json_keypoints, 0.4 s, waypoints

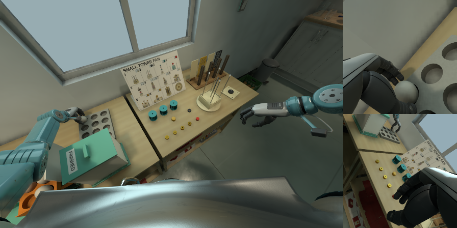R 341 -353 253, 3 2 -100, 51 86 3, 25, tips 15 27 125, 21 67 125, 5 67 125. L 546 557 46, 8 3 -100, -94 -32 -9, 51, tips 15 -14 125, 21 -80 125, 4 -80 126. Base. Head -3 55. Camera 110 -4 675, 57 -3 -82, -5 -100 0
{"right": {"points": [337.3, -355.6, 372.7, 329.0, -372.5, 252.1, 352.0, -333.5, 253.5], "thumb": [14.7, 26.6, 124.7], "index": [20.9, 66.6, 125.3], "middle": [4.5, 67.3, 124.9]}, "left": {"points": [535.9, 554.2, 165.5, 512.3, 545.9, 42.9, 579.6, 569.0, 49.1], "thumb": [15.2, -13.6, 124.8], "index": [21.2, -79.9, 125.3], "middle": [4.1, -80.1, 125.6]}, "base": [0.0, 0.0, 0.000], "head": [-0.054, 0.958]}

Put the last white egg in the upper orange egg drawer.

{"right": {"points": [337.2, -355.7, 372.8, 328.9, -372.7, 252.1, 351.9, -333.4, 253.6], "thumb": [14.8, 26.4, 123.9], "index": [20.8, 66.7, 125.2], "middle": [4.6, 67.3, 124.9]}, "left": {"points": [535.9, 554.1, 165.5, 518.0, 547.9, 43.4, 573.6, 567.0, 48.5], "thumb": [15.3, -20.5, 124.8], "index": [21.2, -73.4, 125.3], "middle": [4.1, -73.5, 125.6]}, "base": [-0.2, 0.2, 0.000]}
